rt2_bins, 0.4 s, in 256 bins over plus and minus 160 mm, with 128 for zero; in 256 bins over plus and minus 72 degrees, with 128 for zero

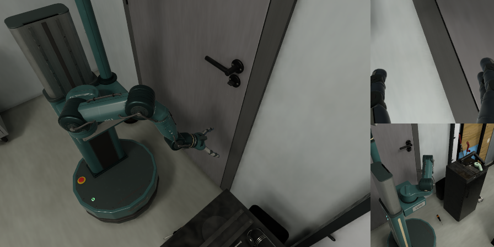R 450 372 714, 23 80 -56, -85 45 29, 106, tips 0 -63 122, 10 62 123, -10 62 123. Camera 839 -127 1594, -49 41 -77, 64 76 0

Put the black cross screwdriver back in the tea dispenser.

0 135 99 92 100 123 131 0 128 128 128 128 128 128 128 128 128
